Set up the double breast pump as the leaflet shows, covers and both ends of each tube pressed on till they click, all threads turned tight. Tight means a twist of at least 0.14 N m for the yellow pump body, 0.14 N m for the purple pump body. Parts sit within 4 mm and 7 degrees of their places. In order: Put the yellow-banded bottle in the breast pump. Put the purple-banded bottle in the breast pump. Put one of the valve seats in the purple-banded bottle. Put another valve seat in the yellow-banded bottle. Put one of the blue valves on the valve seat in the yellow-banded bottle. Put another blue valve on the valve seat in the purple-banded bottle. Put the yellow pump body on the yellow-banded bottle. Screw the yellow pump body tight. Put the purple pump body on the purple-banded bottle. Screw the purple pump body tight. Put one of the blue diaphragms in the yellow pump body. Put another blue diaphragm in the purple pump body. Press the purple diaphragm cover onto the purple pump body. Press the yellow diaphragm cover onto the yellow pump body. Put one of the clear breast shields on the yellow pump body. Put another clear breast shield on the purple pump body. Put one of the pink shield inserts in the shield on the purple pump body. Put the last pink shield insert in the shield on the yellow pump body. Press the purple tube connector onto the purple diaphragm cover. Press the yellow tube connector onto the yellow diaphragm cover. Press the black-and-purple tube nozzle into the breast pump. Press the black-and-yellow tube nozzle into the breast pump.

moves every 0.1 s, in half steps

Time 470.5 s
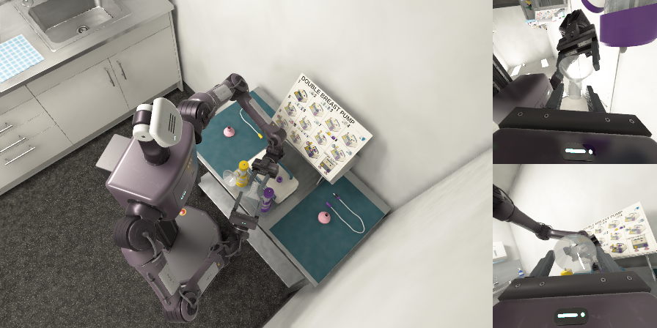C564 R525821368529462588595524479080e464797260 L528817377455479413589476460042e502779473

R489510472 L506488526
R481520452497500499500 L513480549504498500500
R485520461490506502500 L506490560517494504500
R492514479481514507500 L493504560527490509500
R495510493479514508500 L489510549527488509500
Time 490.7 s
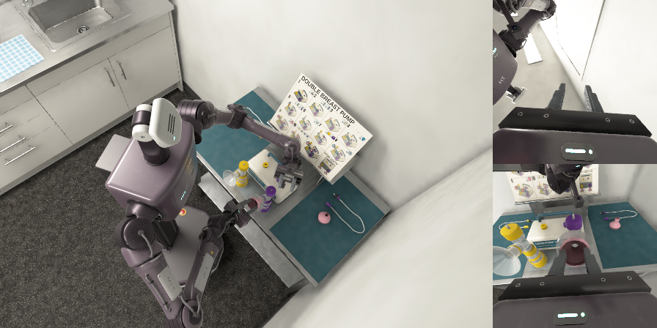C564 R529840365566550556565500424033e469783253 L556793366476443422595501470037e504802451

R512514508
R513518510
R516518513
R509506512
R500506504
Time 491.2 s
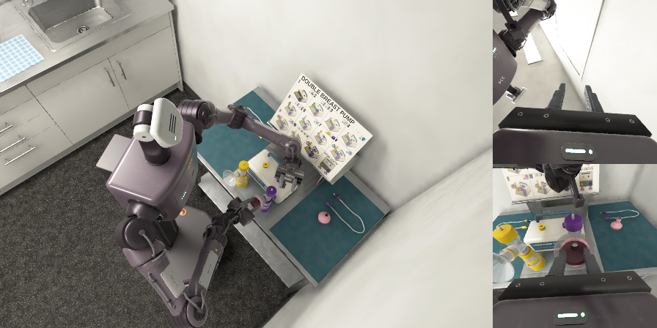C564 R532843368566551556565500424033e472785256 L557793366476442422595501470037e504802451

R501504502
hold
hold
R501502502
hold
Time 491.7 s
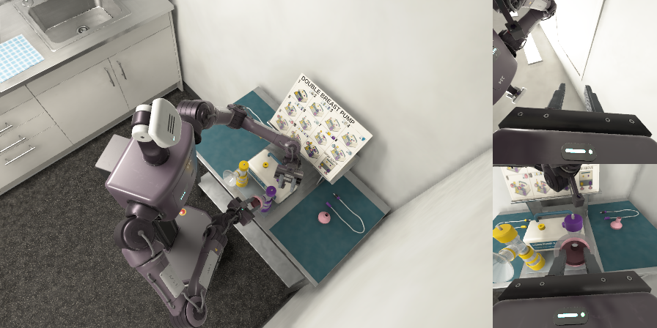C564 R532843368566551555564500424033e472785256 L556793366476443422595501470037e504802451

hold
hold
R495504498
R492504495
R489506494502500499500
R488506492503500497500
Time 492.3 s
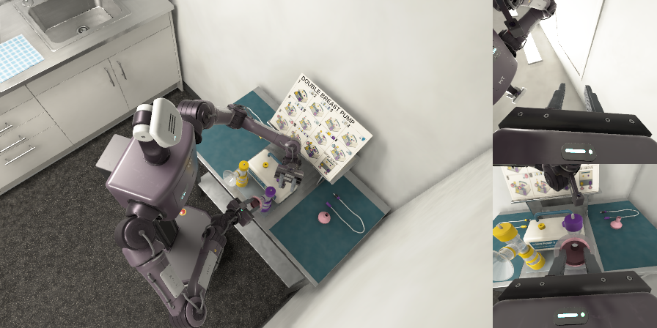C564 R531843367566551556565500424033e471785255 L556793366476443422595501470037e504802451

R489506494503500497500
R492504495503500497500
hold
R497500499
hold
R498498501500500500490
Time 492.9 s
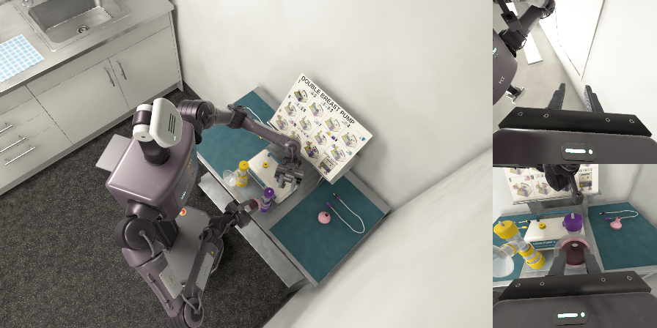C564 R530844366567548557564500424033e469786255 L556793366476443422595501470037e504802451

R497500499500500500490
R497500499500500500490
hold
hold
R498498501500500500497
R486490491498500501500
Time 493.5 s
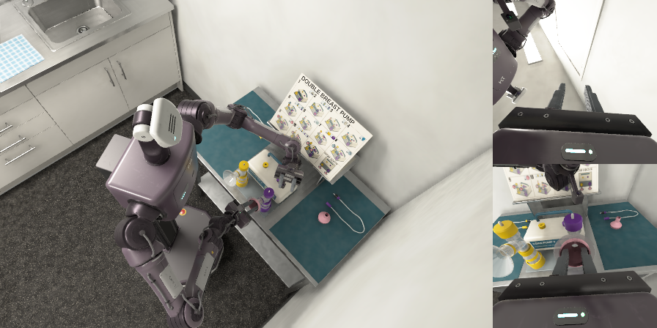C564 R530844366567548557564500424023e469786255 L556793366476443422595501470037e504802451

R465478471495500504500
R457468446490502508519e471454453
R463458426486504514500e463434444
R483456417483504517500e464422447
R513458411481504518500e478418459
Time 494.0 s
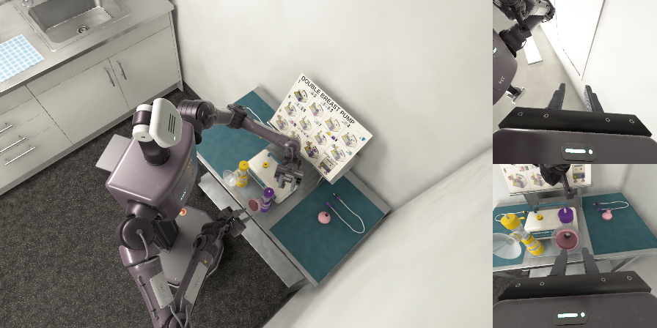C564 R523835351563560550563498422036e461772243 L556793366476443422595501470037e504802451

R529458409483504517500e481422469
R528452407485504517500e477426475
R519452405489502511500
R511462401
R502474407499500503500
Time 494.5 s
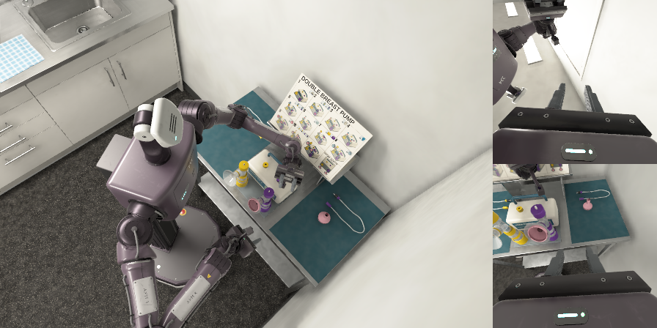C564 R529824325557572541561497421042e448755235 L556793366476442422595501470037e504802451

R501484420
R501492446
R501498476
hold
hold
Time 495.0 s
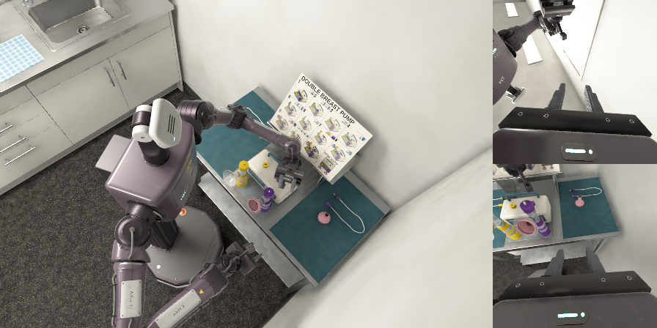C564 R530822313556572541561497421042e438753233 L556793366476443422595501470037e504802451

hold
hold
L496498500
R496498501
hold
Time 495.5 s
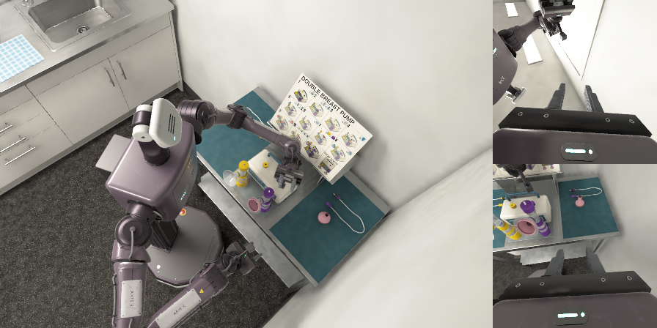C564 R529822313556572541561497421042e438753233 L556793366476443422595501470037e504802451

hold
hold
B500500501
B500499505
B500498510
R498500501 B500497515
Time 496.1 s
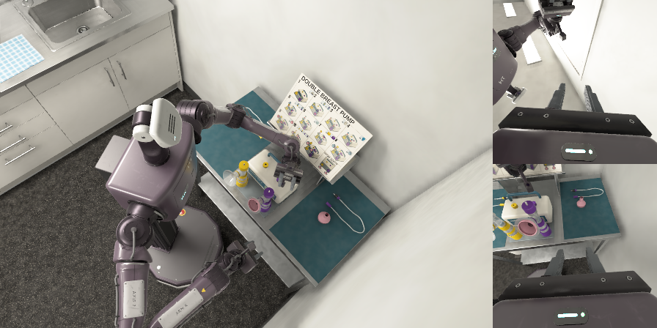C564 R530822315555572542563497422042e440753233 L556793368477443421596501472037e503802452

B500496521
B500495526
B500493531
B500492535
B500492540
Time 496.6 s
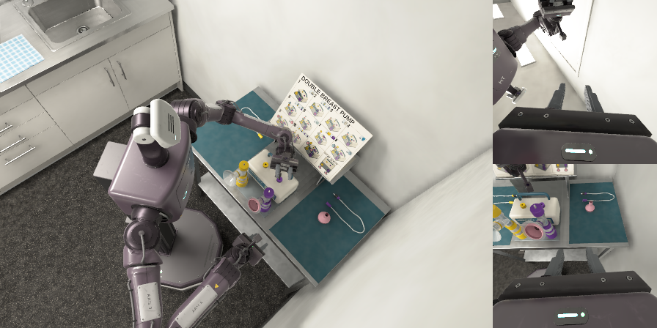C564 R535822323550572548572497430042e454753231 L554793379487443419599501483037e492802456

B500492545
B500490549
B501489553
B501489557
B501488561
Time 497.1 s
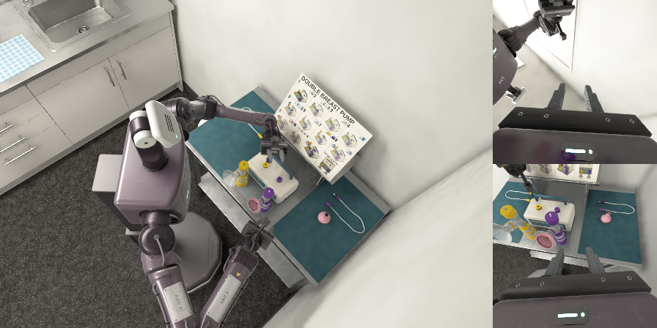C564 R540822339539572557584497446042e479753233 L548793398503443418600501503037e472802461

B500487565
B500486568
R496498500 B501486571
B501485573
B501485575
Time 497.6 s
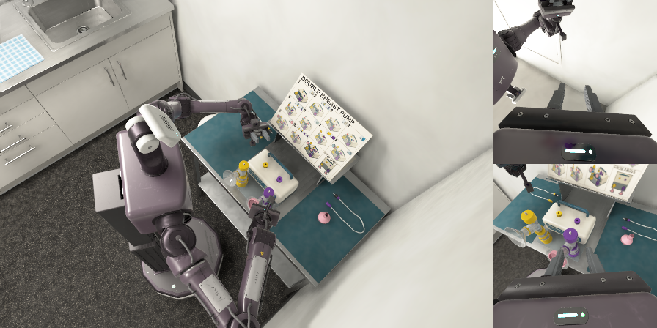C564 R542822362522572566596497471042e511753242 L533793420525443422595501530037e444802460

B501485578
B501484580
L497498499499500498500 B501483582
B501483583
B501484583
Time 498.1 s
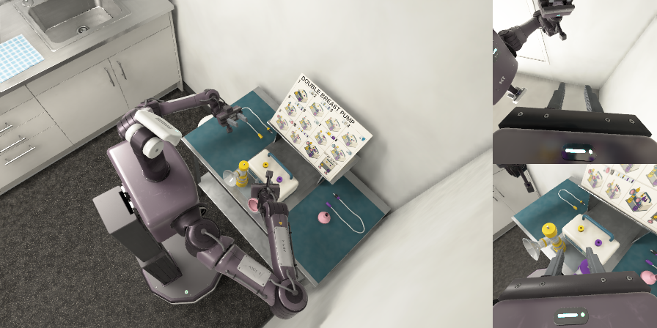C564 R537822387500572569600497503042e544753264 L510793440548442434581500559037e414801451

B501484583
B501483584
B501483584
B501483584
B501484583
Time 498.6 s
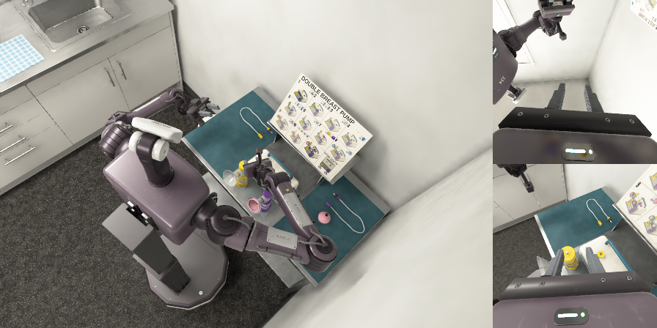C564 R523822411478572566594497535042e570753296 L481793452567442453558500582037e386801431

B501484581
B501484580
B501484578
B500485576
B500486574
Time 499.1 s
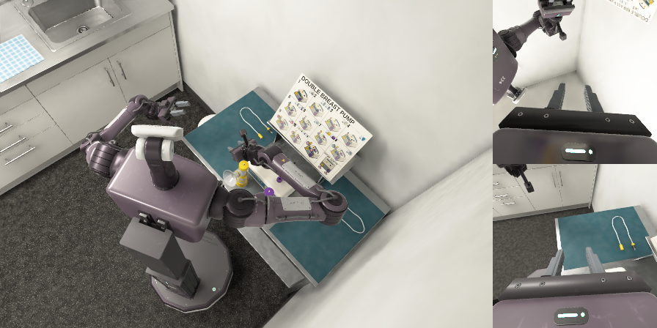C564 R504822427459572556579497561042e583753332 L451793454578442475531500595037e367801405

B501486571
B501486568
B501487565
B500488562
B500488558
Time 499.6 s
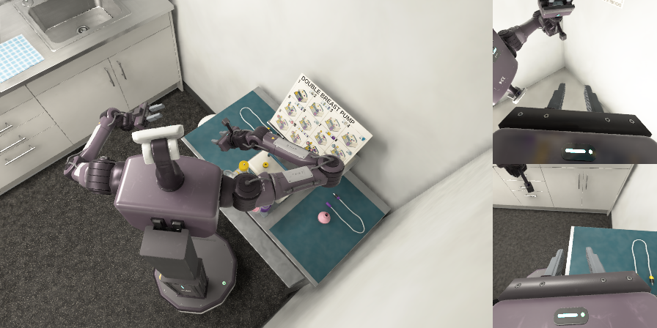C564 R485822436446572544561497579042e585753365 L427793449582442496505500600037e358801380

B500489554
B501490549
B501491545
B500492541
B500493536
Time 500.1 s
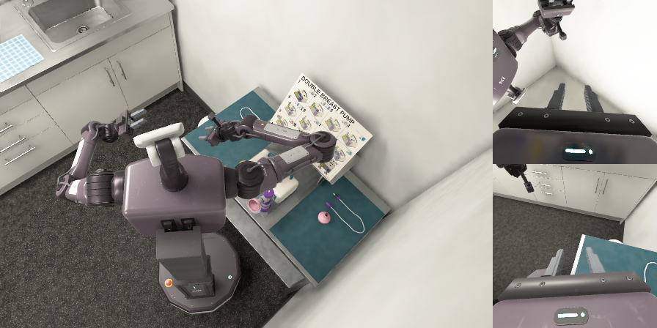C564 R470822440439572534546497589042e581753389 L411793442581442510488500599037e355801360

B500494531
B500495526
B500496521
B500497516
B500498511
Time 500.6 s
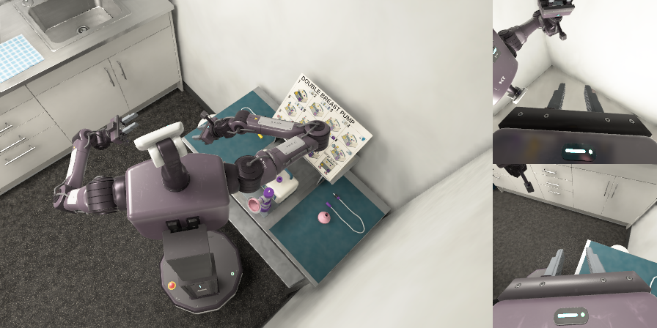C564 R463822440437572528538497592042e578753400 L404793437580442517479500598037e355801350

B500498506
hold
hold
hold
hold
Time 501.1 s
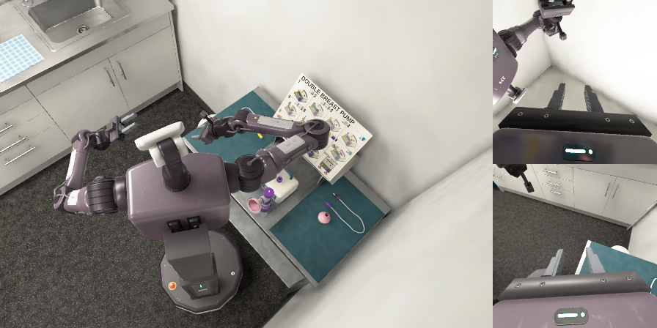C564 R463822440437572528537497593042e578753401 L404793437580442518479500598037e356801349

R511470496490512502500
R527444492477524502500
R554444483469532503500
R582458479465538503500
R598478475465542503500
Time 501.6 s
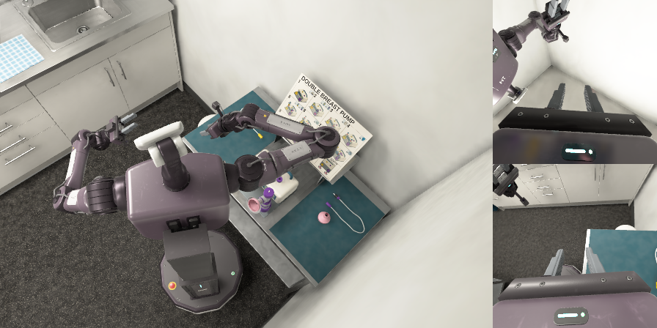C564 R477810437442577526561520577042e584749391 L404793437580442518479500598037e356801349

R606500474465542503500
R606514476464542501500
R602522475464542501500
R600528476468544502500
R601530473470544501500e509504417
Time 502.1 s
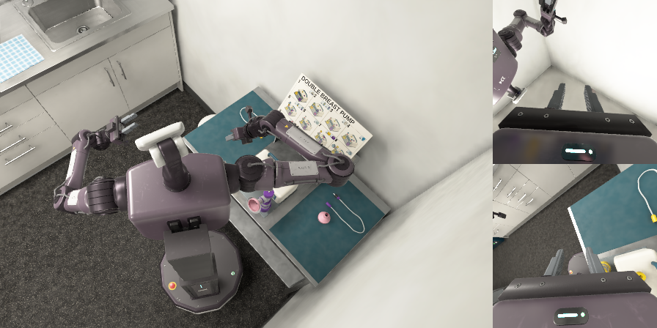C564 R506816430451584522585540535042e591748364 L404793437580442518479500598037e356801349

R601530472470544499500e500506429
R600530470470546499500
R599530468471546498500
R598530466471546498500
R595530463473548498500e493496449
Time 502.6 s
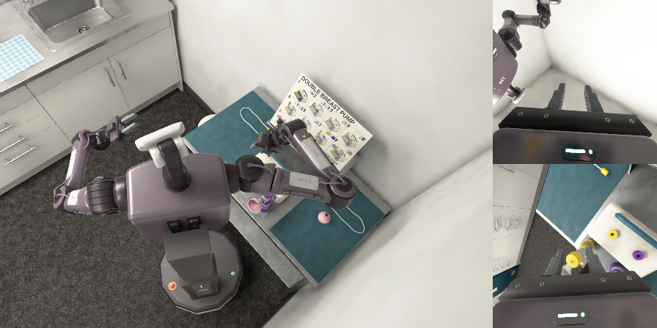C564 R531823423459589518589543489042e590747344 L404793437580442518479500598037e356801349

R594530459475548497500e491498450
R592530456476548499500
R593530451478548498500
R592530449479548495500
R589528448479550495500e487492466
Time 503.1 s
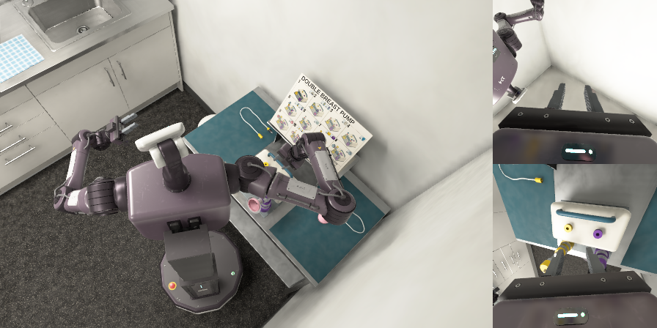C564 R557832411468594514573534441042e586744331 L404793437580442518479500598037e356802349

R588528444479550495500e487500471
R585530443481550495500
R584530440483552494500
R582528436483552494500
R582528436484550493500e488500481
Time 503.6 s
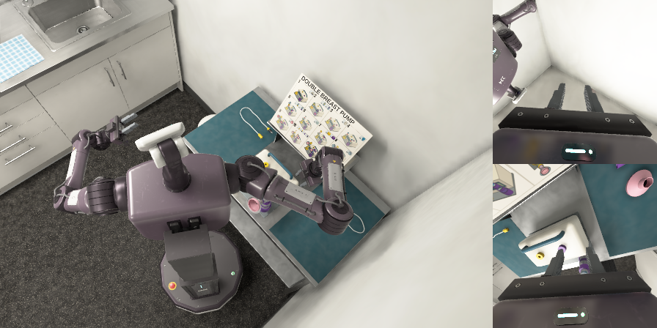C564 R584841393480597509531515406042e582742322 L404793437580442518479500598037e356801350

R580528437484550493500e491506482
R580530437486552492500
R580534437487552490500
R579538439488552492500
R576544441490552491500e500522500
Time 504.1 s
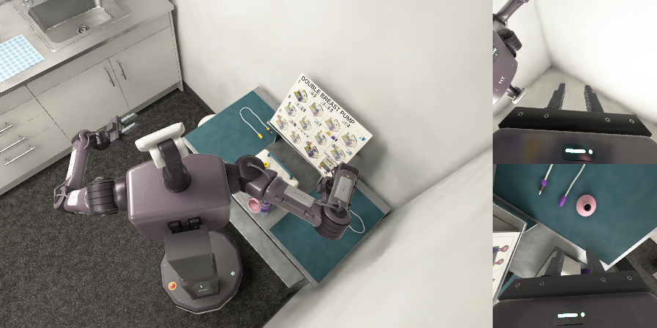C564 R606851377490599504481502402042e581744319 L404793437580442518479500598037e356801350

R571554445491552488500e502530499
R563562447492552490500e505538507
R548564462495546491500e507540512
R529560476495538491500e505538513
R512538487497524493500e503526507
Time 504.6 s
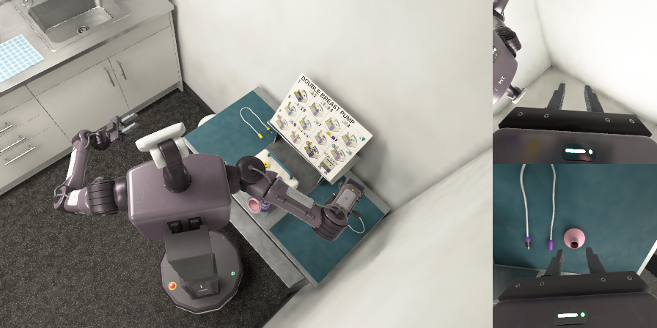C564 R620867367498600500444499417042e582754321 L404793437580442518479500598037e356801350

R503516497e501510504
R499502498499502498500e501506502
R497498499
hold
hold
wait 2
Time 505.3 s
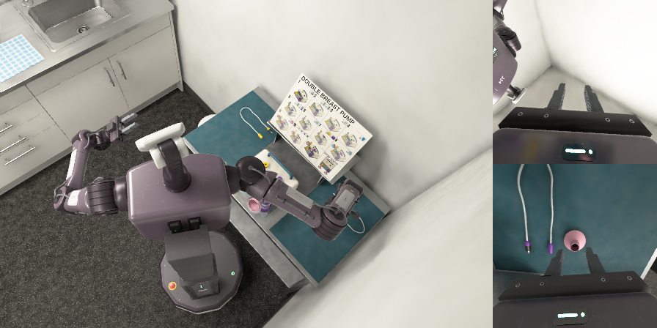C564 R620870367500600500441500420042e581756321 L404793437580442518479500598037e356801350

R497498499
R496498500
hold
hold
hold
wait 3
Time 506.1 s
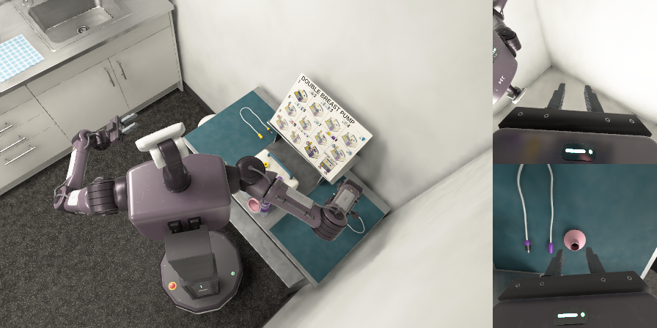C564 R620869367500600500441500420042e581756321 L404793437580442518479500598037e356801350

R499516496
R500534496
R499540498
R499536498
R499528498
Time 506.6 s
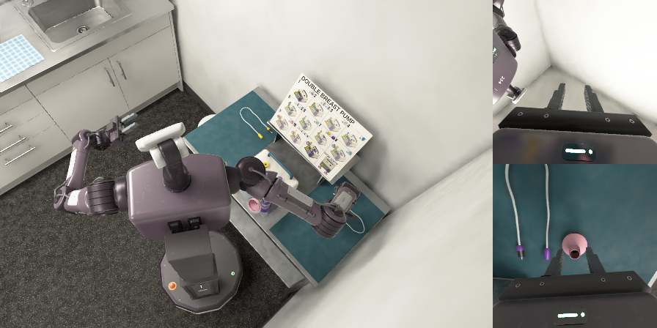C564 R620879367500600500441500420042e583760324 L404793437580442518479500598037e356801350

R499520498
R499510496
hold
hold
R497498499502500499478
hold
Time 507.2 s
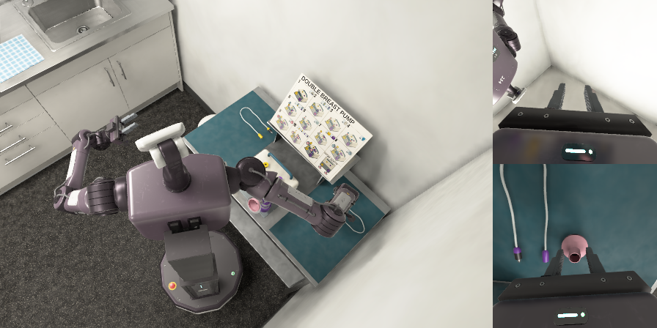C564 R620881367500600500441500420042e583761325 L404793437580442518479500598037e356801350

R499498498
hold
hold
hold
R497494497501500502500 L501498497503498501500
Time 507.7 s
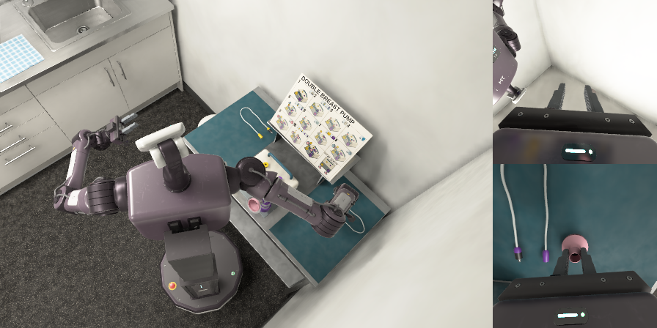C564 R620881367500600500441500420022e583761325 L404793437580442518479500598037e356801350

R493468498498494507497 L513500495511492506500
R487440501498486511500 L529504493520486512483
R471420509498478518496e503458497 L542518492526480518500
R452412519498472522508e508460503 L546532493532478522500
R435418527499470526500e508460510 L548538492535478523500
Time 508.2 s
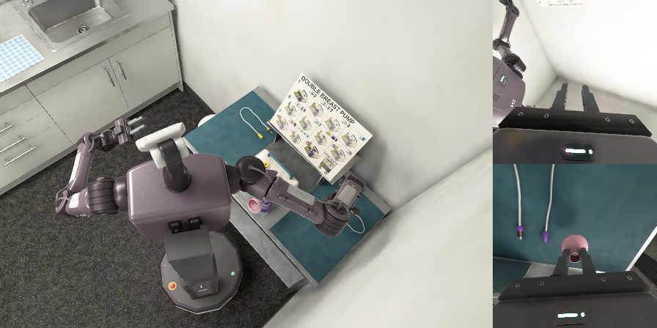C564 R614864369488599498454492411021e584752325 L413797436584449518466477591020e357803346

R424426532500468528500e509460518 L546540493535478523500
R418434536503468529500e512454525 L546542493535480523500
R412440539503468529500e513454534 L548542492537482524500
R410446539505470530500e512458536 L546542493537482524500
R410448539507470529500e510464537 L546542491537484524500
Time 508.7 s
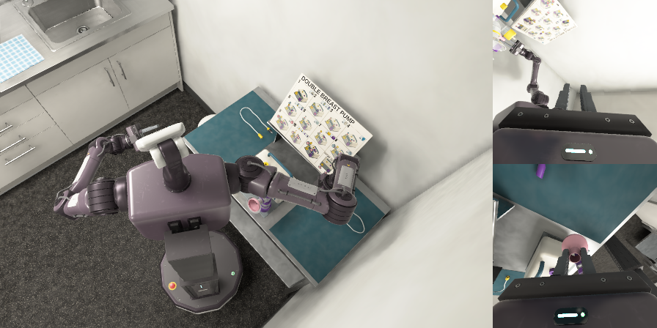C564 R592847379463593492486486402021e586740331 L427809435591463520460440570020e356803345

R408450540509470529500e508468538 L546542491539484523500
R408452540510472531500e508474538 L546542493539486523500
R408452540510474531500e508484538 L546540493537488524500
R409452542512474530500 L547538495539488523500
R408452540514476531500 L549538494539490523500
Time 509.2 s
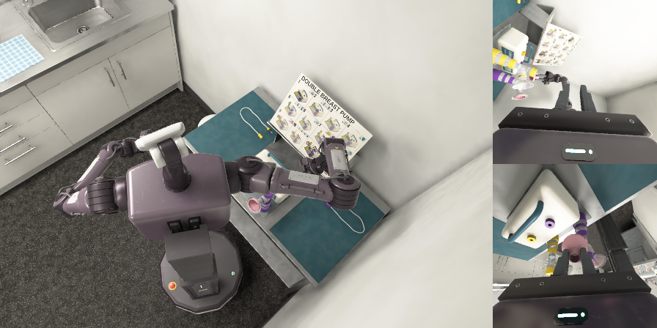C564 R567833391442580487516496401021e588734340 L441821433595477520470412536020e356802347

R409452542517476532500 L549536494539490523500
R409454542517476532500e509504533 L550536496540492525500
R409456542516478530500 L552534497540494525500
R406462545519480531500 L553528499541496523500
R407468547521482531500 L552526501541496523500
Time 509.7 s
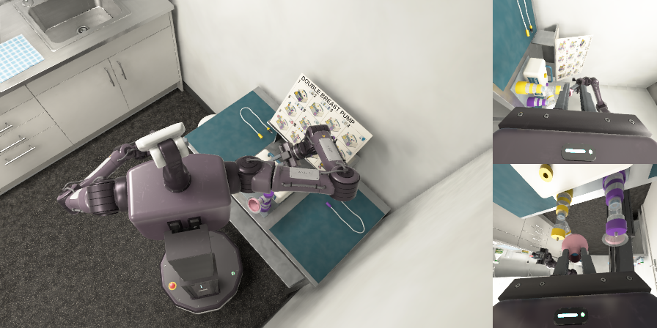C564 R541821404423562483535519408021e590738349 L456830433597491520491400498020e358803352

R407476547521482531500 L548518503537496522500
R407484549521484533500 L541510501529498519500
R409496553523486532500 L524506501517500511500
R411508552523488532500 L510502498508500503500
R415524552523490532500 L501498497503500501500
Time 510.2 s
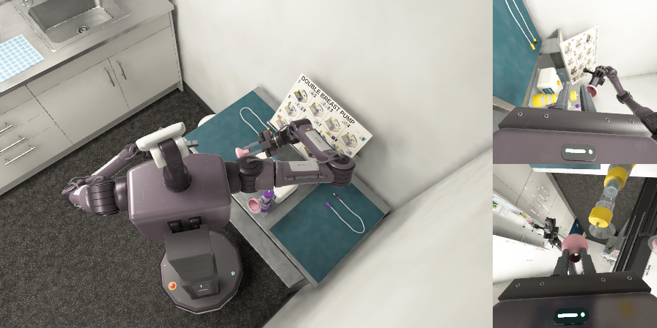C564 R516819418410540480539548421021e591746365 L465834435598500521505403475020e361804356

R420536553525492531500 L499498496
R423546551525492531500
R426552548527494530500
R425550544527496530500
R422542541525498531500
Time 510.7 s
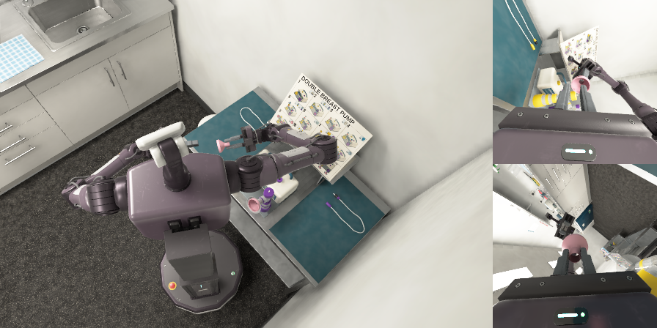C564 R494831433404515478526575439021e583759390 L465834435598500521505403475020e361804356

R423524528524500529500
R430508514520502524500 L499498496
R455500505512502515500
R480498499
R496496500503502501500
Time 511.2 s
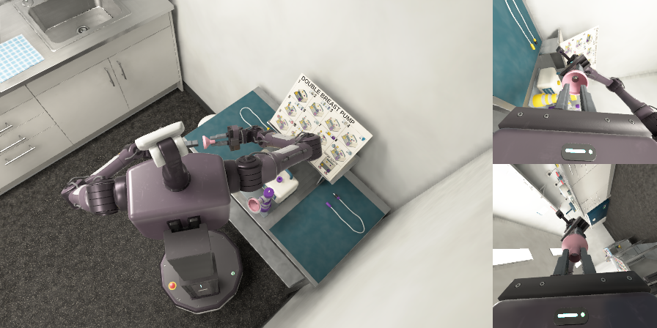C564 R479834437402500479511587451021e575771398 L465834434598500521505403475020e361804356

R497498499
hold
hold
hold
hold
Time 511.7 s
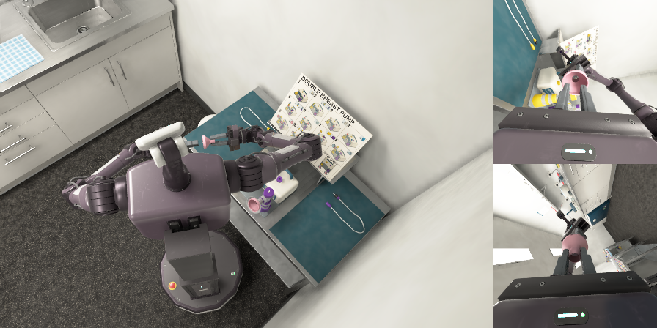C564 R479833437402500479510587451021e575771398 L465834434598500521505403475020e361804356

hold
hold
L497500497
L495500498
hold
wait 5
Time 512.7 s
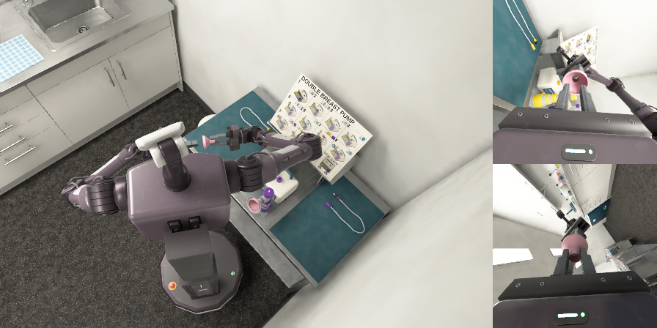C564 R479834437402500479510587451021e575771398 L465834434598500521505403475020e360804356

L515496501
L531494503
L534496504
L527498502
L513500499
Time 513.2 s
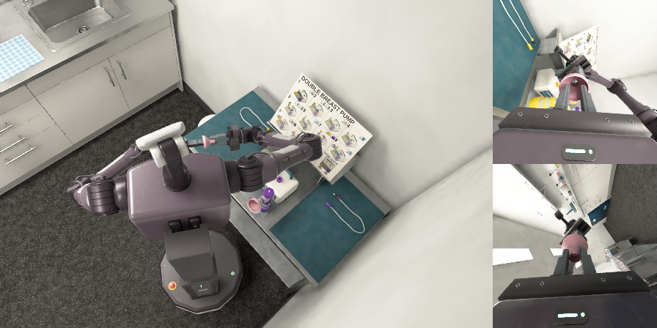C564 R479834437402500479510587451021e575771398 L472833436598500521505403475020e364805359

hold
L497498497
hold
L499498498502500499516
hold
